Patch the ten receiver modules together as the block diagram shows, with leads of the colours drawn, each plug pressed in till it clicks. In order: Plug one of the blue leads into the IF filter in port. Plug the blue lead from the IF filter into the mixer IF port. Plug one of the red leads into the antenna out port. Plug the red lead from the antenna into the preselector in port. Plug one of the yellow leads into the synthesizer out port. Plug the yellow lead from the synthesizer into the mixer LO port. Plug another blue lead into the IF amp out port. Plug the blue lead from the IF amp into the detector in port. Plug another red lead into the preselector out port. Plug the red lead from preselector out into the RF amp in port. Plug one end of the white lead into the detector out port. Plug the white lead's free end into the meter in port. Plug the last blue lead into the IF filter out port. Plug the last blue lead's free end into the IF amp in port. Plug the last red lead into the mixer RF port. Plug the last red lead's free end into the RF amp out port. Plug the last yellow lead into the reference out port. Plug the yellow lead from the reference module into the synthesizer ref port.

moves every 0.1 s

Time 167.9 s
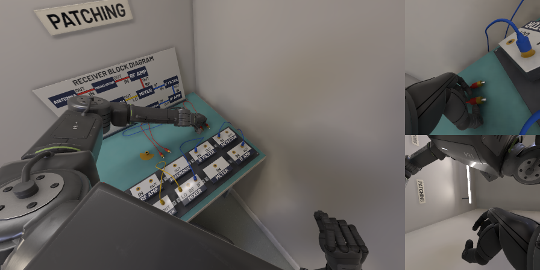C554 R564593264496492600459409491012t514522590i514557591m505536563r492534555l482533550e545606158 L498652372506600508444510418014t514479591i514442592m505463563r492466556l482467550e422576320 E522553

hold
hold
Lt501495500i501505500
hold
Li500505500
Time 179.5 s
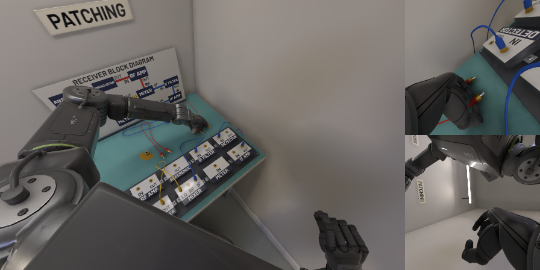C554 R564593264496492600459409491012t514522590i514557591m505536563r492534555l482533550e545606158 L496652367500600499428500431012t515477591i514443592m505464562r492466555l482467550e422570322 E522553

Li500505500
L500500499i501505500
Li501505500
Lt500499500i501505500
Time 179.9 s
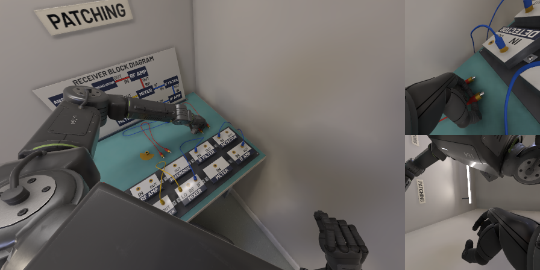C554 R564593264496492600459409491012t514522590i514557591m505536563r492534555l482533550e545606158 L496652367500600499428500431004t515473591i515450592m505464562r492466555l482468550e422570322 E522553

Lt500498500i500503500
Lt500497498i500505498
Lt502487492i503513491m500500498r500500498l500500498
Lt503478485i505521483m500500497
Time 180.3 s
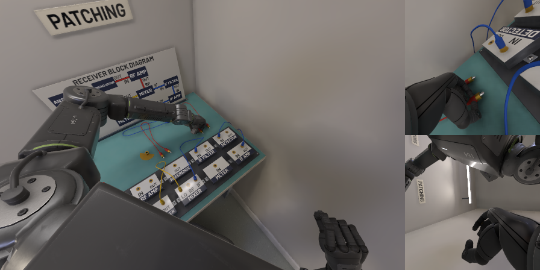C554 R564593264496492600459409491012t514522590i514557591m505536563r492534555l482533550e545606158 L496652367500600499428500431000t515471589i516453591m505464561r492466554l482467549e422570322 E522553

Lt504477484i506521482r500500497l501500498
Lt504476485i506522482m500500497l501500498
Lt504477486r500500498
Li506523482m500500497r500500498l500500498
